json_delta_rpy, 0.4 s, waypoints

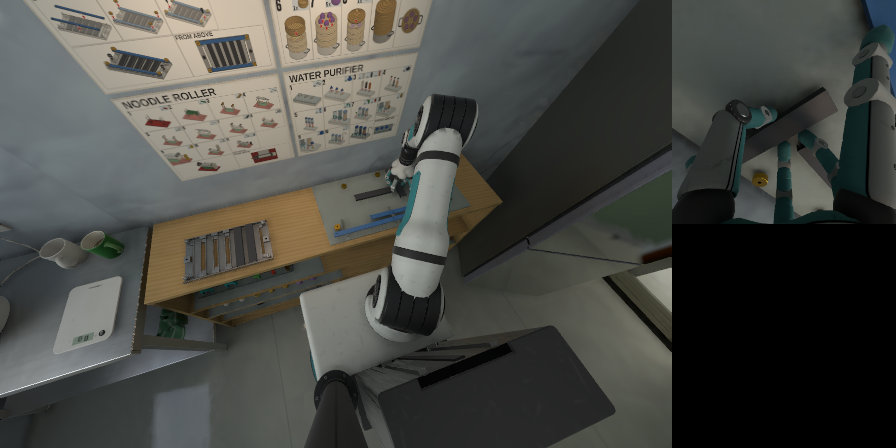R 583 -313 823, 0 0 -100, 0 100 0, 38, tips 0 -27 147, 109 -36 133, 16 22 147, -16 22 147, -111 -36 131. Base. Camera 7 165 1631, 49 -15 -86, -30 -96 0

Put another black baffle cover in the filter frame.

{"arm": {"position": {"x": 0.1, "y": 1.0, "z": -0.8}, "rotation": {"roll": -0.1, "pitch": -0.2, "yaw": -0.5}, "grip": 0.10, "thumb": {"thumb_x": 0.0, "thumb_y": 6.3, "thumb_z": -1.4}, "index": {"index_x": 3.6, "index_y": -1.1, "index_z": -3.7}, "middle": {"middle_x": -3.8, "middle_y": -5.1, "middle_z": -1.3}, "ring": {"ring_x": 3.7, "ring_y": -4.8, "ring_z": -1.6}, "little": {"little_x": -1.0, "little_y": -1.0, "little_z": -2.0}}, "base": {"forward": -0.3, "left": -0.1, "turn_left": 0.0}}
